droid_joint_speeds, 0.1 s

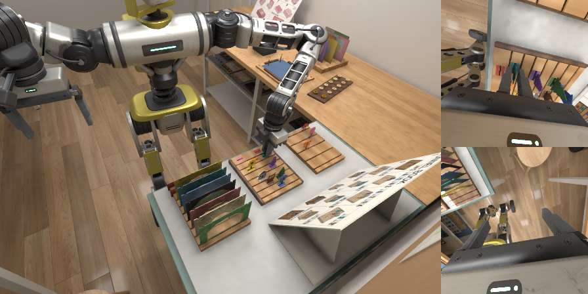R joints -6 119 29 126 -54 89 -135, 298 -286 340, 0 0 -100, 0 -100 0, 110. L joints 77 71 -103 124 72 -72 -27, 327 283 56, 0 0 -100, 99 13 0, 14. Torso joints 437. Base. Camera 795 -110 700, -62 27 -73, 38 92 2

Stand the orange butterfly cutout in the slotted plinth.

[0.00, 0.00, 0.00, 0.00, 0.00, 0.00, 0.00, 0.00, 0.21, 0.12, 0.18, 0.17, 0.26, -0.29, -0.05, 0.87, 0.000, 0.000, 0.000, 0.00]
